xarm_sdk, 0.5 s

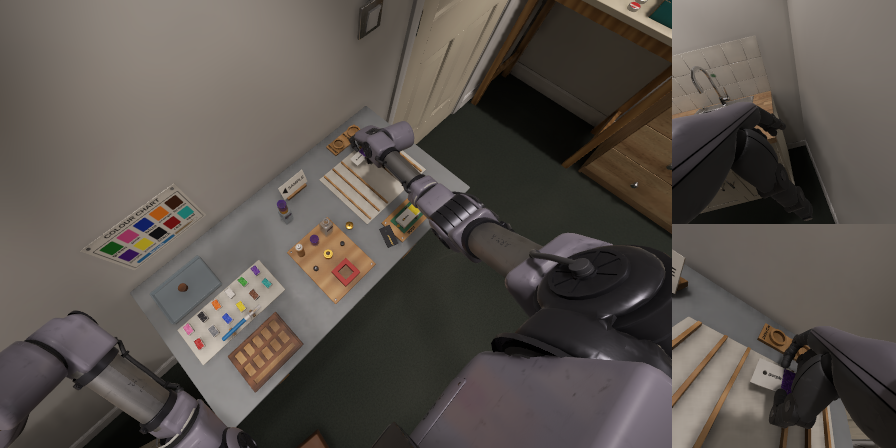R 548 -514 34, 1 -1 -100, 99 -17 1, 18, tips 15 23 109, 23 68 110, 5 44 69, -11 41 61, -27 39 56. L 509 394 335, 40 14 -91, 12 -99 -10, 96, tips 15 12 123, 26 -105 124, 5 -106 125, -16 -106 122, -40 -102 103. Base. Camera 200 -39 887, 26 -26 -93, -71 -71 0
right.set_servo_cartesian([548.5, -513.9, 33.8, 179.2, 0.2, 80.4])
right.set_gripper_position(156)
right.move_thumb(15.3, 23.3, 108.7)
right.move_index(22.8, 67.9, 109.7)
right.move_middle(5.0, 44.0, 68.8)
right.move_ring(-11.4, 40.6, 61.4)
right.move_little(-27.3, 38.7, 55.6)
left.set_servo_cartesian([509.4, 394.2, 334.9, -173.9, -24.1, 4.6])
left.set_gripper_position(850)
left.move_thumb(15.0, 12.0, 123.1)
left.move_index(25.9, -105.4, 124.4)
left.move_middle(5.0, -106.2, 125.3)
left.move_ring(-16.1, -106.4, 121.7)
left.move_little(-39.7, -102.0, 103.2)
base.move(0.0, 0.0, 0.0)

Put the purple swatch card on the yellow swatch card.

right.set_servo_cartesian([424.0, -488.0, 54.0, 179.5, -3.0, 80.5])
right.set_gripper_position(27)
right.move_thumb(16.2, 33.3, 105.6)
right.move_index(21.8, 58.9, 105.7)
right.move_middle(5.0, 44.0, 65.6)
right.move_ring(-11.5, 42.2, 58.2)
right.move_little(-27.4, 39.7, 52.4)
left.set_servo_cartesian([509.3, 394.0, 334.8, -173.8, -24.1, 4.6])
base.move(0.1, -0.1, 0.0)
